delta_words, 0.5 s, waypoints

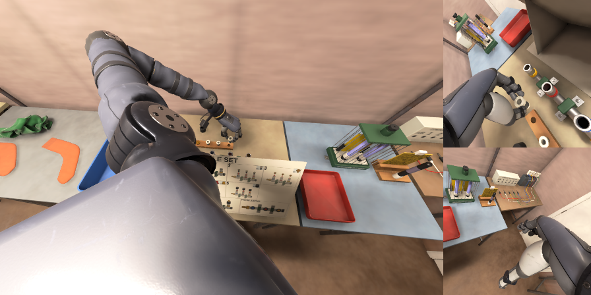R 550 197 -130, 0 100 0, 83 0 55, 96, tips 15 -12 123, 21 106 124, 4 106 125, -13 107 122, -28 104 102. L 43 585 419, 0 100 1, -96 0 30, 17, tips 15 -31 124, 24 -62 126, 7 -63 125, -10 -41 58, -22 -41 53. Base. Head 57 58. Camera 735, 0 85 53, 100 0 0

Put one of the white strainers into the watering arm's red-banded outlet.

R right 0t500500500 L up 9 near 62 cw 14 close 15t501492498i499505499m500502499r500499499l500499499 B500500500 E498500
